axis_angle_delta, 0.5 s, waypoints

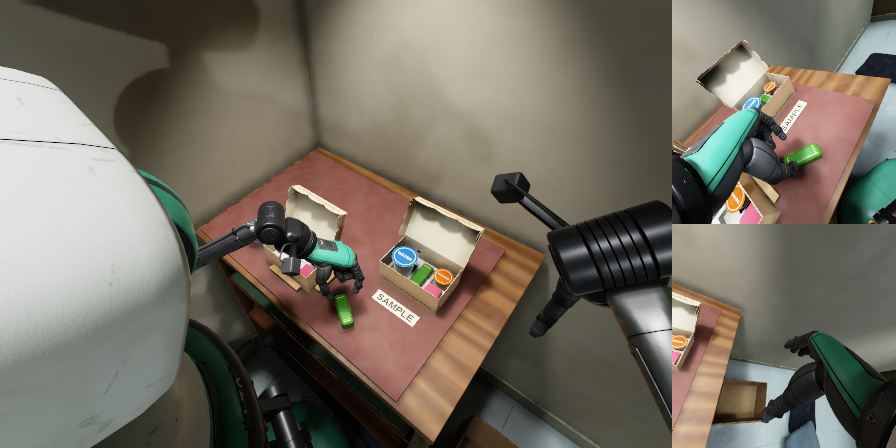R 510 -80 296, 0 0 -100, 100 0 0, 96, tips 15 -12 123, 21 106 124, 4 106 125, -13 107 122, -28 104 102. L 322 201 81, -5 -22 -97, -98 22 0, 24, tips 15 -20 124, 15 -74 126, 6 -43 74, -10 -41 66, -21 -39 60. Base. Camera 180 -144 687, 26 63 -73, 89 -45 -7

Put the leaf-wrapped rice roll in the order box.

right position: 0.0 0.0 0.0
left position: -0.7 -0.7 -4.9; rotation: 0.88 0.10 -0.47 0.5; gripper: 2.4; thumb: 0.0 0.0 0.0; index: 0.0 0.1 0.0; middle: 0.0 0.0 0.0; little: 0.0 0.0 0.0
base: 0.0 0.0 0.0
